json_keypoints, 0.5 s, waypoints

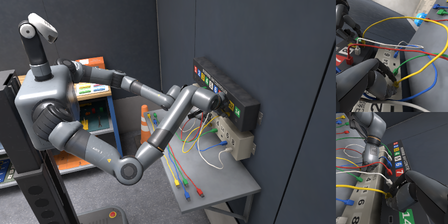R 729 -187 285, 60 -3 -80, 33 92 21, 1, tips 17 35 123, 25 60 124, 6 45 63, -14 43 56. L 725 -34 127, 59 -6 -80, -29 92 -28, 0, tips 14 -35 123, 25 -59 124, 6 -45 63, -14 -43 57. Base. Camera 276 -961 870, 21 81 -55, 96 -28 -4
{"right": {"points": [657.2, -184.0, 381.6, 725.1, -197.2, 283.0, 732.1, -177.5, 287.5], "thumb": [16.7, 34.6, 123.2], "index": [24.7, 59.8, 124.3], "middle": [5.6, 45.1, 63.4], "ring": [-13.6, 42.8, 56.4]}, "left": {"points": [653.9, -27.0, 223.2, 722.0, -24.6, 123.9, 727.9, -43.4, 129.7], "thumb": [13.5, -34.8, 122.7], "index": [24.6, -58.6, 124.2], "middle": [5.6, -45.0, 63.3], "ring": [-13.6, -43.0, 56.7]}, "base": [0.0, 0.0, 0.000]}

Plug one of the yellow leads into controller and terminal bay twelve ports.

{"right": {"points": [659.8, -184.3, 382.2, 728.2, -197.3, 284.0, 734.9, -179.0, 288.2], "thumb": [20.7, 54.7, 116.1], "index": [22.7, 39.6, 115.6], "ring": [-13.5, 42.8, 56.3]}, "left": {"points": [657.7, -25.0, 224.5, 726.2, -22.7, 125.5, 732.0, -41.1, 131.1], "thumb": [19.4, -55.1, 115.2], "index": [23.2, -39.3, 115.7], "middle": [5.6, -45.0, 63.2], "ring": [-13.5, -43.1, 56.8]}, "base": [0.1, 0.0, 0.000]}
